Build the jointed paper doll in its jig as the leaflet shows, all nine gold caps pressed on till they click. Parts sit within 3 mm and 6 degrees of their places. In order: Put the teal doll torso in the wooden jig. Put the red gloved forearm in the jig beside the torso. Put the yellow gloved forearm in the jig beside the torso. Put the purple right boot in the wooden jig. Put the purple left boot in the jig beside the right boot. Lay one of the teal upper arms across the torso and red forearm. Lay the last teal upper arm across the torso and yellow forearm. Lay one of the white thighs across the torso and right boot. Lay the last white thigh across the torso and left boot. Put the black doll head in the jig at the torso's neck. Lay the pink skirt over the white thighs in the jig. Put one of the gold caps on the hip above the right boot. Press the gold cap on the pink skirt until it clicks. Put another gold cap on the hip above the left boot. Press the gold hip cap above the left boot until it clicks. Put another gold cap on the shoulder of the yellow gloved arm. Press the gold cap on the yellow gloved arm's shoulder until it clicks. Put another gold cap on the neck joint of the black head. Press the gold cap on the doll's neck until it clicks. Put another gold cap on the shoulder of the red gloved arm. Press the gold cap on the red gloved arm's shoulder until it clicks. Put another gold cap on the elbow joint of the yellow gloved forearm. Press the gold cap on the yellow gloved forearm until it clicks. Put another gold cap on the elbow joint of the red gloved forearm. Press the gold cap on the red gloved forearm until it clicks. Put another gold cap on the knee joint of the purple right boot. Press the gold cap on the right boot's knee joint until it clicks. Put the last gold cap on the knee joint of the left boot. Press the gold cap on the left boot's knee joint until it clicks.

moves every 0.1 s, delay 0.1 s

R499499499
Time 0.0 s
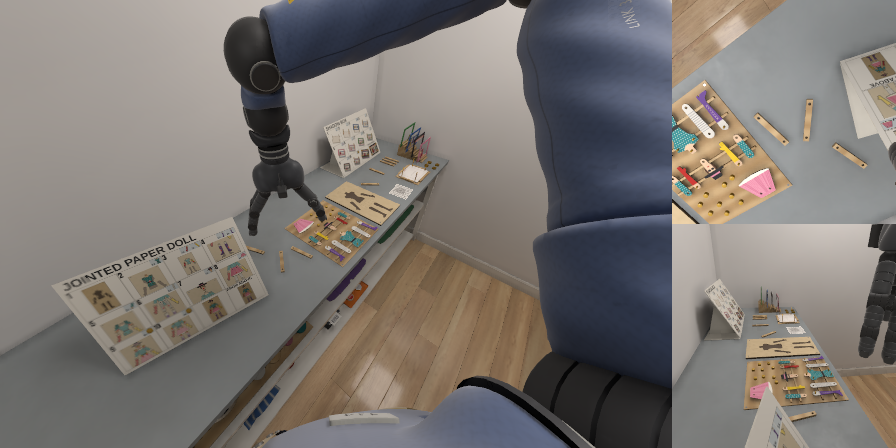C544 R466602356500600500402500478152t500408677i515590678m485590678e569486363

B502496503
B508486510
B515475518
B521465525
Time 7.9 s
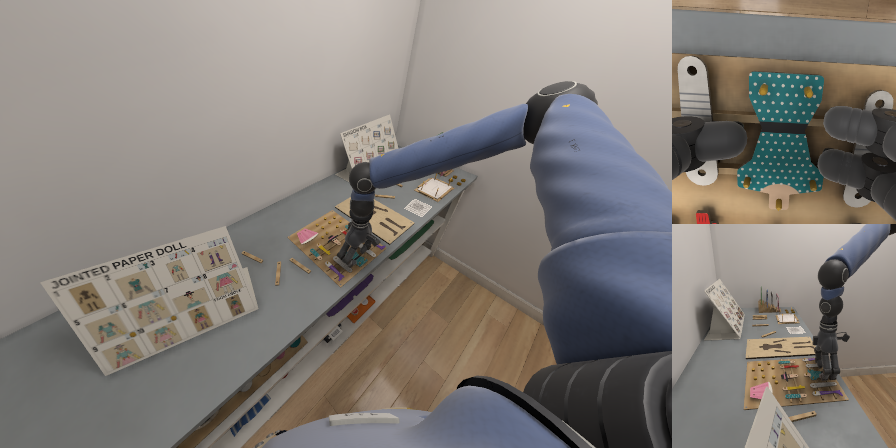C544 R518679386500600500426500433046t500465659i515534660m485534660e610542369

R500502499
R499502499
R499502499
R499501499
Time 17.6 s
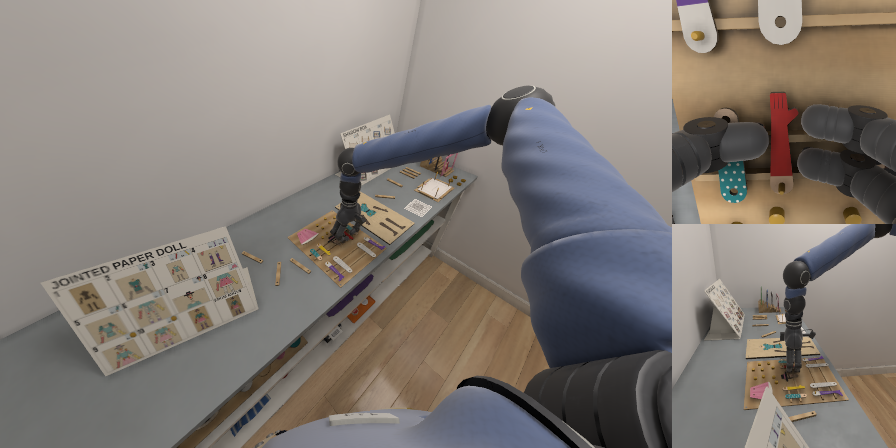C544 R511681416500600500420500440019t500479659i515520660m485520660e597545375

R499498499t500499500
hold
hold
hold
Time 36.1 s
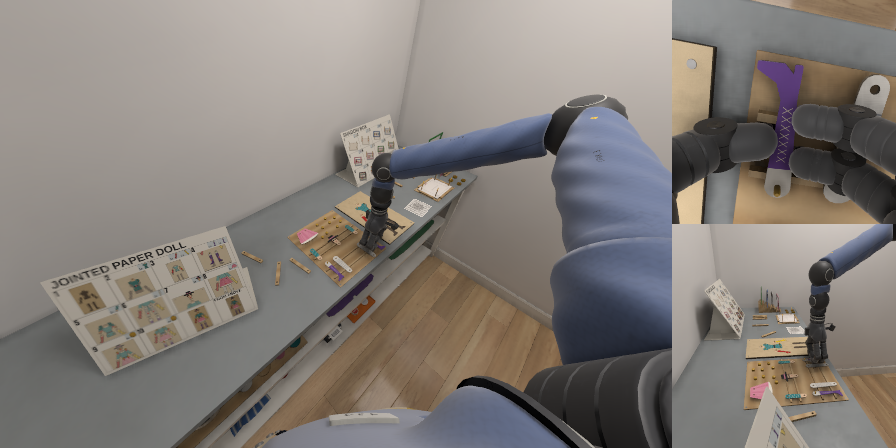C544 R537681405500600500435500424008t500484659i515514660m485515661e623546363

Rt500501499i500499499m500498499
R499499499t500502497i500498498m500497497
Rm500498498
R499496499t500504498i500497499m500497499
R499490499i500498499
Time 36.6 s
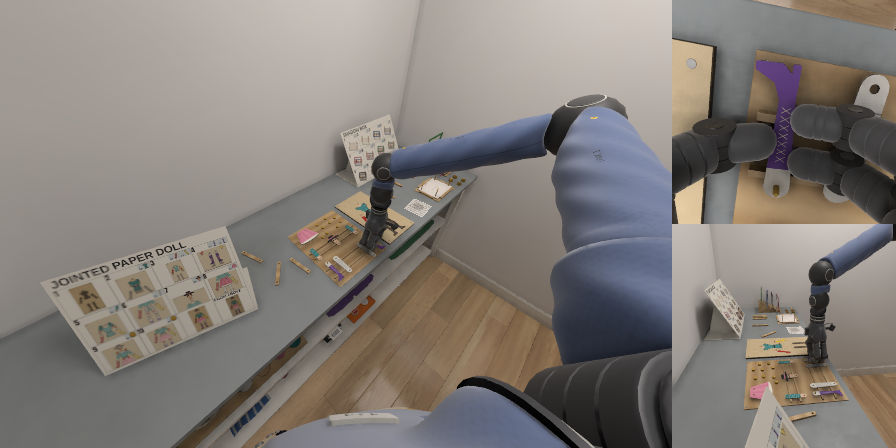C544 R537681405500600500435500424007t500484658i515513660m485514660e623546363

R503486502
R510485510
R520488521500501500500
R529492533500503500500
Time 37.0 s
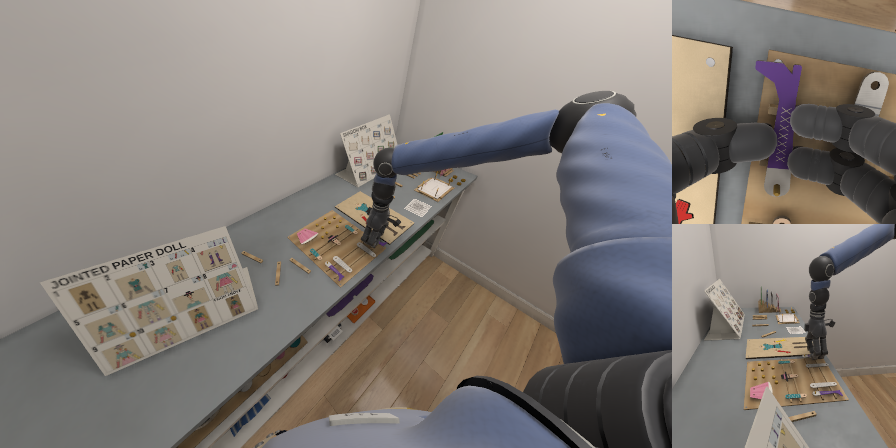C544 R539676407500600500435500424007t500484659i515513660m485514660e625544362

R535496539500503500500e508499495
R537499541500503500500e503500498
R535501539501503499500e502503499
R532506535501503499500e498507502
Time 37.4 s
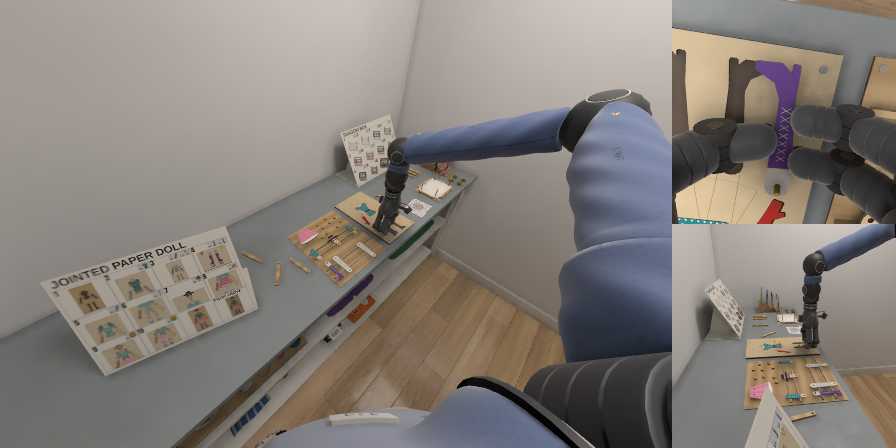C544 R556675425499600499432499427007t500484659i515513660m485514660e628543359

R525509527
R515510516501501499500
R506509506
R501503501
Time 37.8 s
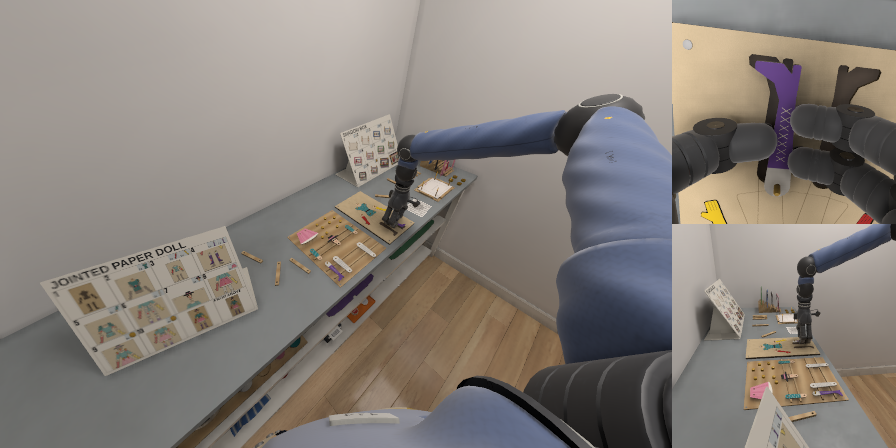C544 R565680435500600499430499429007t500484659i515513660m485514661e626546360

hold
R499498499501501500500
hold
hold
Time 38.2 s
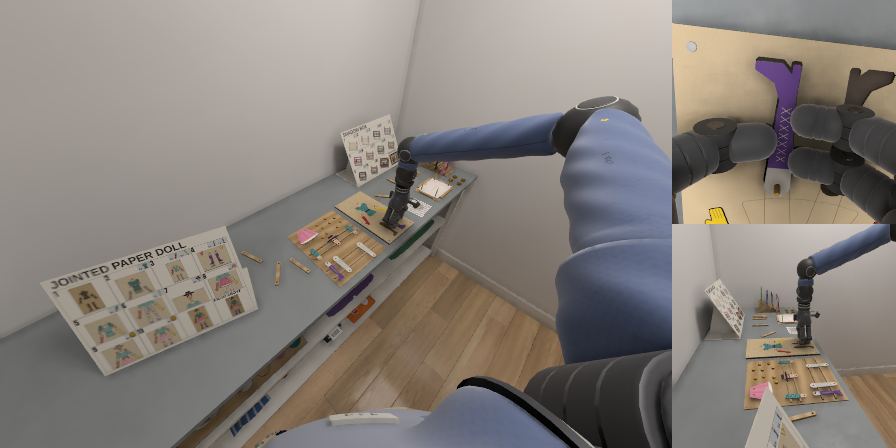C544 R565680436500600500430500429007t500484659i515513660m485514661e627546360

R499500499
R500501498
hold
R499499499
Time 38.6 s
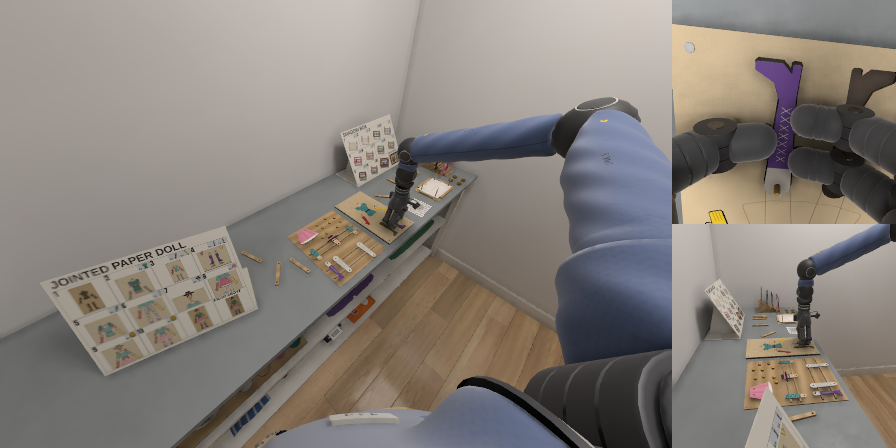C544 R566681435500600500429500429007t500484659i515513660m485514660e627547360

hold
hold
Rt500502499m500498499
Rt500501500i500499500m500499500
Rt500499500i500501500m500501500
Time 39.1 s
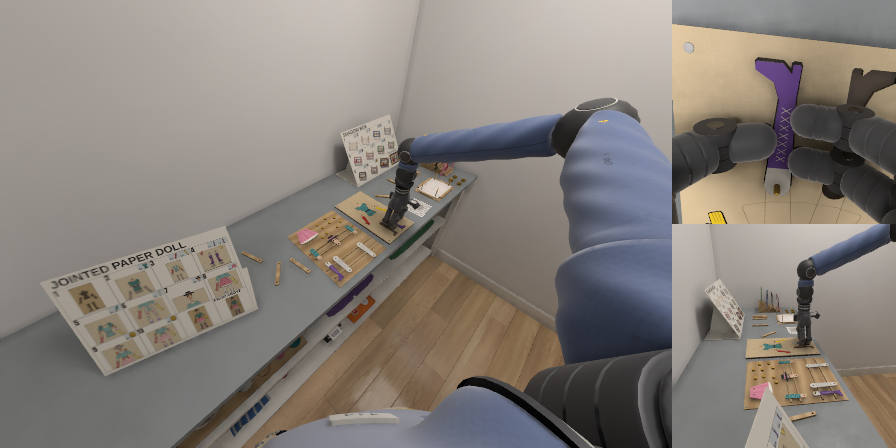C544 R565681436500600500429500429007t500484659i515513660m485514660e627547360

Rt500498500i500503500m500503500
Rt500496500i500504500m500504500
Rm500504500
Ri500502500
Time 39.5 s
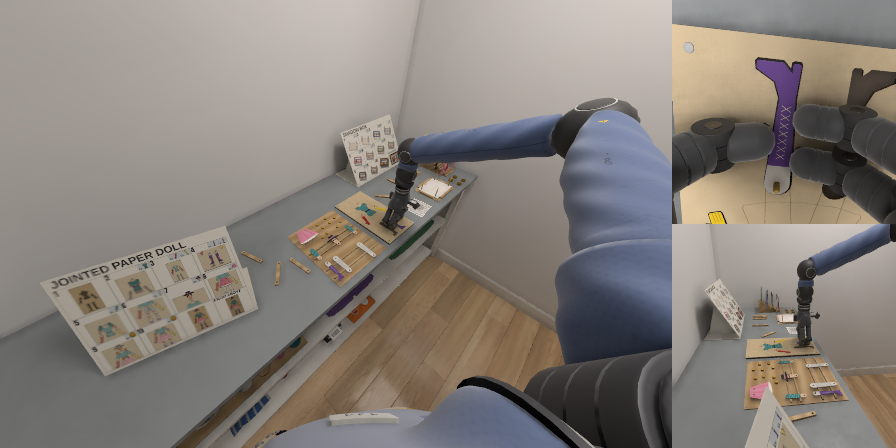C544 R565681436500600500429500429011t500482659i515515660m485516660e627547360

hold
hold
hold
R500492499i500501500
R498485497
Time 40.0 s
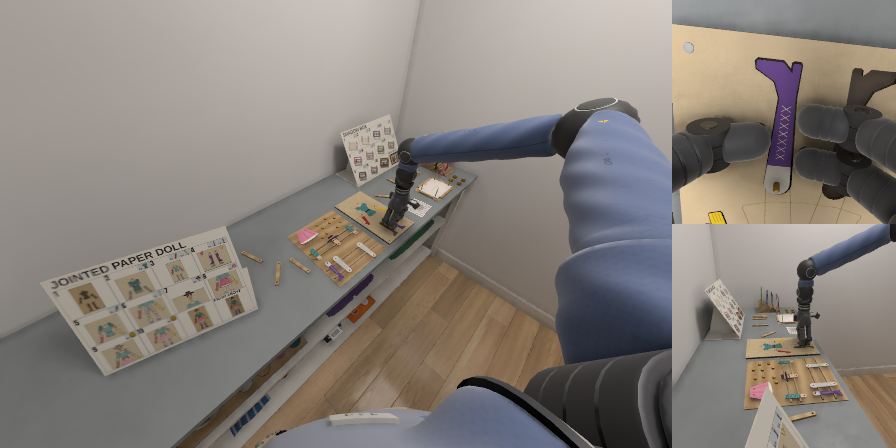C544 R565681435500600500429500429015t500480659i515517660m485518660e627547360

R491482491m500501500
R482484482
R470488471e496494502
R461491464
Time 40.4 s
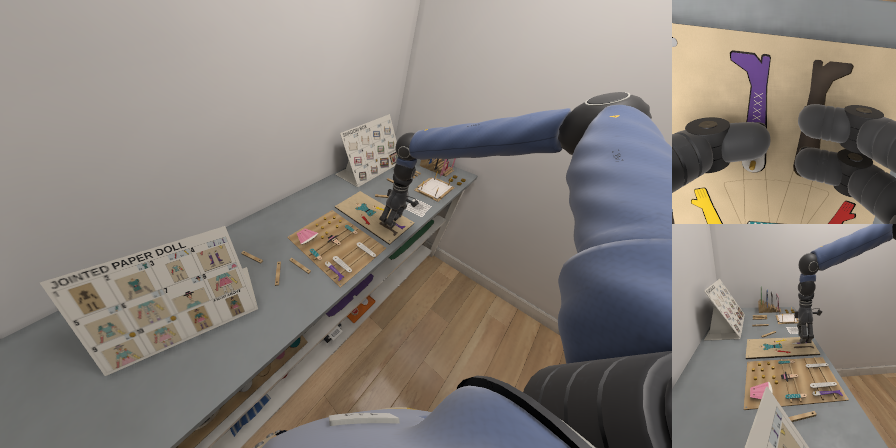C544 R560675430500600500429500429016t500480659i515518660m485519660e628544359

R457493461
R457495459
R457496459e487500508
R457497459499499501500e485500509
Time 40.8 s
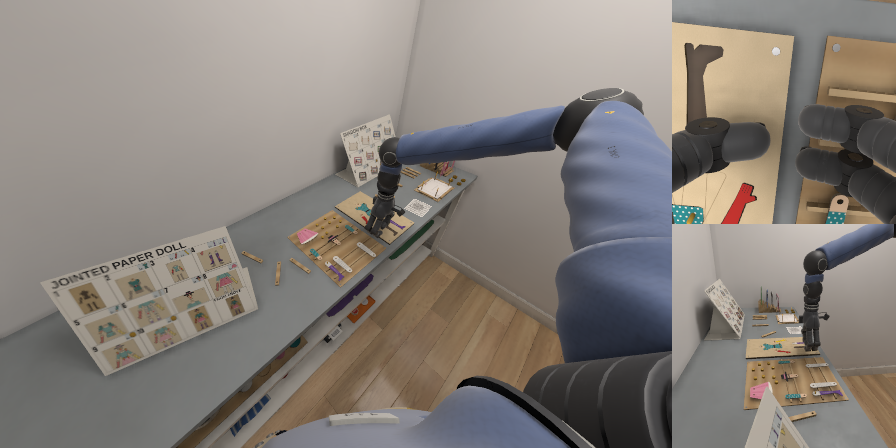C544 R539672412501600501429501429016t500480659i515518660m485519660e624542362

R457498460e483502510
R457499459e479503512
R457499459e476504513
R457499460e475505513
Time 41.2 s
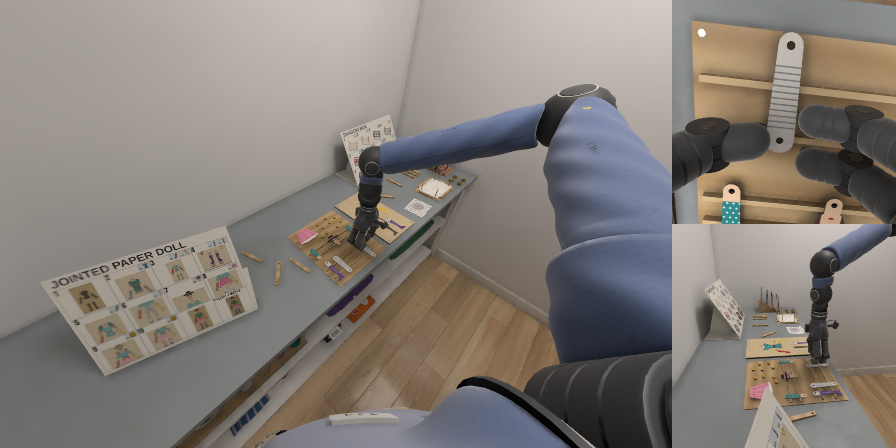C544 R523673397500600501430501429016t500480659i515518660m485519660e617543366

R457502459e471507514
R457503460e467507515
R460503463e469509513
R466505467e471509511
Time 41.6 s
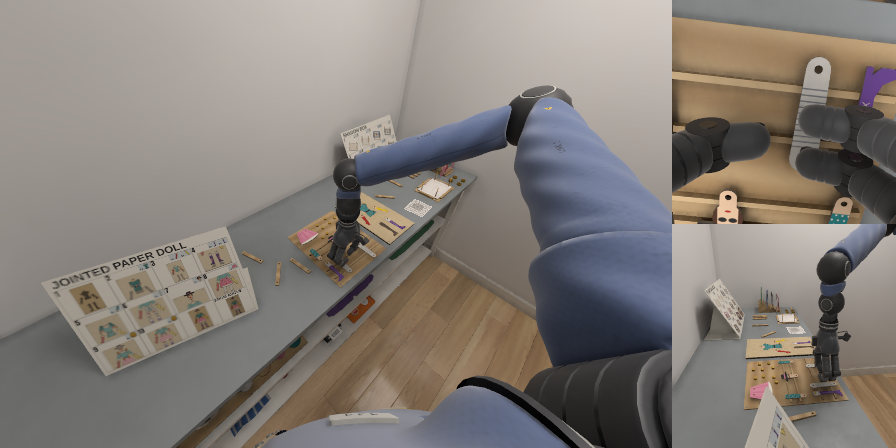C544 R505674380500600500430500429016t500480659i515518660m485519660e603544372

R477506476
R485505486
R493504492
R498500498
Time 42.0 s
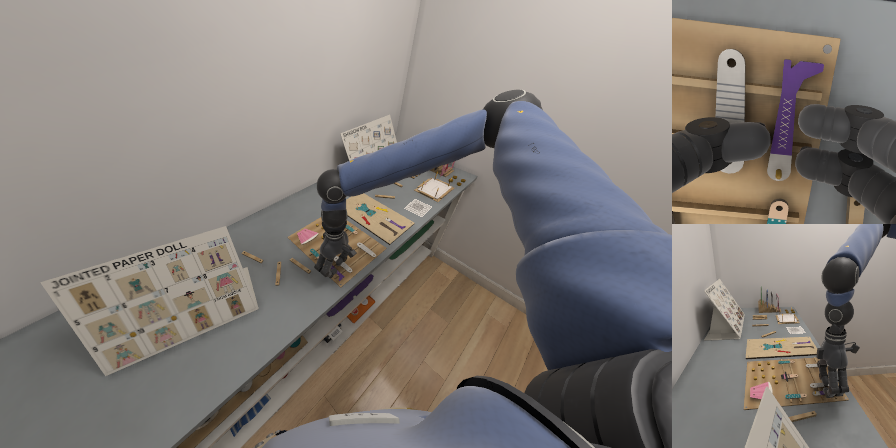C544 R496677371500600500430500429016t500480659i515518660m485519660e593547377

hold
hold
hold
R500501499
R500503499
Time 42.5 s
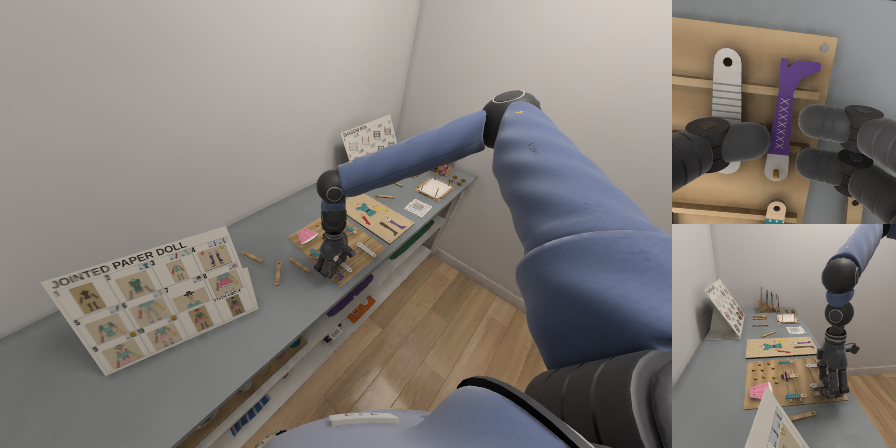C544 R496677371500600500430500429016t500480659i515518660m485519660e593548377

R500504499
R500504499
R499504499
R499503499
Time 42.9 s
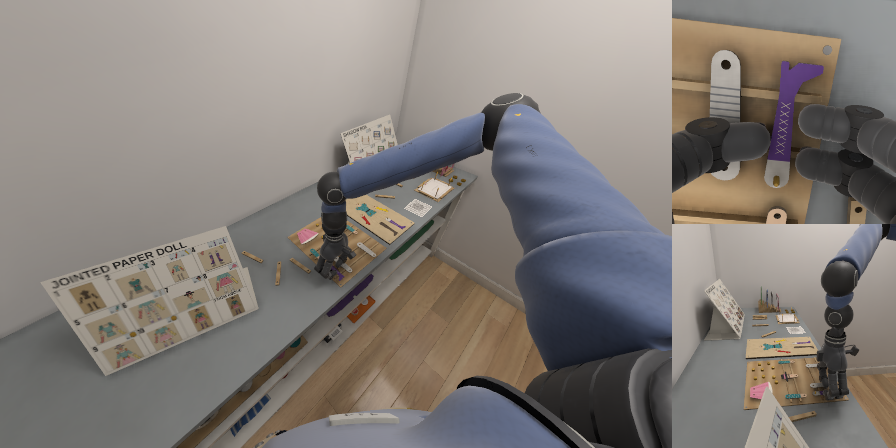C544 R496679371500600500430500429016t500480659i515518660m485519660e593549377

R500502499
R500502499
R499502499
R499501499
